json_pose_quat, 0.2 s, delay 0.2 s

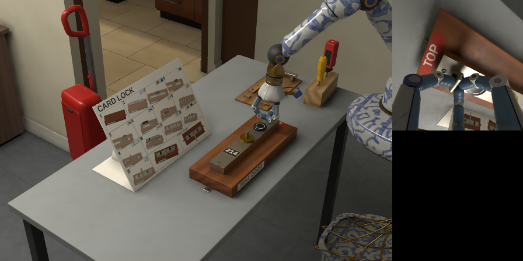R 418 332 89, 5 5 -100, -1 100 5, 6, tips 0 -14 132, 7 6 131, -7 6 131. Base. Camera -377 1779 1151, 50 -66 -56, -79 -61 0
{"arm": {"position": [0.418, 0.332, 0.089], "rotation": [0.027, -0.002, 0.999, 0.026], "gripper": 0.006, "thumb": [0.000, -0.014, 0.132], "index": [0.007, 0.006, 0.131], "middle": [-0.007, 0.006, 0.131]}, "base": [0.000, 0.000, 0.000]}

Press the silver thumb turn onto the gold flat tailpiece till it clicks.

{"arm": {"position": [0.418, 0.332, 0.092], "rotation": [0.028, -0.002, 0.999, 0.027], "thumb": [0.000, -0.015, 0.132], "index": [0.008, 0.006, 0.131], "middle": [-0.008, 0.006, 0.131]}}
